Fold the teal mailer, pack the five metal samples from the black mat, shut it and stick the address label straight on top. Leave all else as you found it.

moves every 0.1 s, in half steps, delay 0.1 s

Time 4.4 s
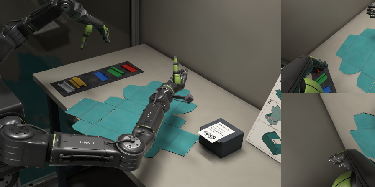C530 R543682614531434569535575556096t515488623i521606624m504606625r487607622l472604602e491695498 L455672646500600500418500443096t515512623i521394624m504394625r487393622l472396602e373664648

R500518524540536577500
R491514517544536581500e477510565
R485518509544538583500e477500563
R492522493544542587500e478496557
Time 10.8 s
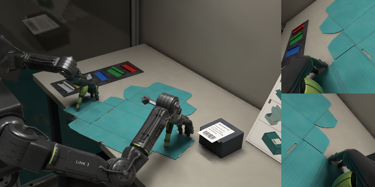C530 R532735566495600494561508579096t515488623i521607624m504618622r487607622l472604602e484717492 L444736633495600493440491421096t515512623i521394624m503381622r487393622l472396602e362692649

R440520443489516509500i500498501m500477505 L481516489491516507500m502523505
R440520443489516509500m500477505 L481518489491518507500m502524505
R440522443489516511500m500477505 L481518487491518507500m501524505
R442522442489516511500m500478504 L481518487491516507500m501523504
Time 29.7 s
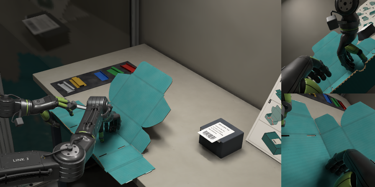C530 R469735575500600502525499597052t515513624i521580625m504580625r488581622l472583609e451688477 L428721580554581523425559469051t515488624i521423625m504422625r488422622l473420609e327701613

L487506513493502518500
hold
Ri500500499
Ri500499500
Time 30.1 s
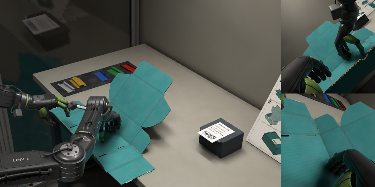C530 R469735575500600502525498597053t515513624i521582625m504580625r488581622l472583609e451688477 L424722583544588517418547468047t515484624i521423625m504422625r488422622l473420609e323697615

Ri500498500
Rt499500501m500504502
L502500500
Rm500505501 L504500502
Rt499500500m500505501
L502500500
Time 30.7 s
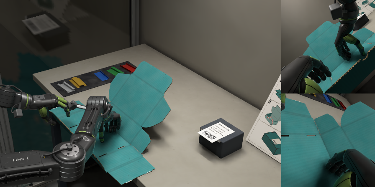C530 R469735575500600501525499597052t515513625i521581625m504580625r488581622l472583609e451688477 L425722583544588517418547468047t515484624i521423625m504422625r488422622l473420609e323697615

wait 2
L490506521495504518500t500502500i500497500m500498500r500497500l500497500
L479514545490508533500
L476512554487510539500r500498500
Rm500505502 L480510551485510535500e481454509
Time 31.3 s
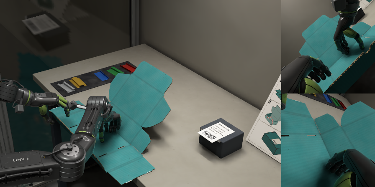C530 R469735575500600501525499597052t515513624i521581625m504580625r488581622l472583609e451688477 L422724588533594513412535469050t515485624i521421625m504420625r487419622l472417609e321693616

L501498540490506521500t500501500
L524488532
L536482527
Rm501506502 L540482527
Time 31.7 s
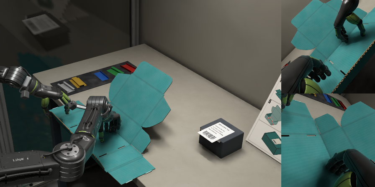C530 R469735575500600501525499597052t515513624i521581625m504580625r488581622l472583609e451688477 L422724598517598505406517471052t515487624i521420625m504420625r487419622l472417609e321686617

L552488524
L567494517
L564496499t499497500
L551498482
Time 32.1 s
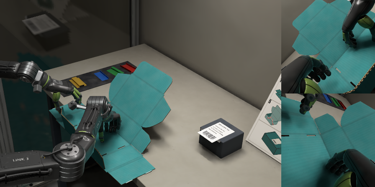C530 R469735575500600501525499597052t515513624i521581625m504580625r488581622l472583609e451688477 L434722602517599505406517471054t515489624i521420625m504420625r487419622l472417609e332686615

L538500473
L526502472t501497500
Rm500507502 L513502481t502497500
Rt499500500 L504496496t502497500
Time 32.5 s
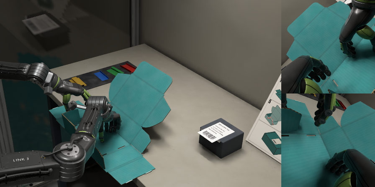C530 R469735575500600501525499597052t515513624i521581625m504580625r488581622l472583609e451688477 L441722598517598505406517471053t513487624i521420625m504420625r487419622l472417609e339686613

L493468518t502498500e492476505
L485440537t502498500
L492448558t502499500
L505476571
